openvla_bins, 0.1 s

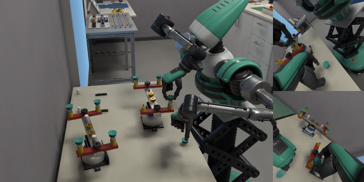R 147 27 1257, -1 90 44, -100 3 -9, 9, tips 17 29 124, 16 62 125, 6 45 63, -11 43 56, -22 41 51. L 201 179 1210, 3 90 44, 11 44 -89, 29, tips 15 -16 124, 15 -77 125, 7 -43 74, -10 -40 66, -21 -39 59. Base. Camera 786, -3 -90 -44

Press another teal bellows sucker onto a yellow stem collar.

128 130 129 128 128 128 0 128 128 128 128 128 128 128 128 128 128 128 128 128 128 128 128 128 128 128 128 128 77 128 128 128 128 128 128 128 128 128 128 128 128 128 128 128 128 128 128
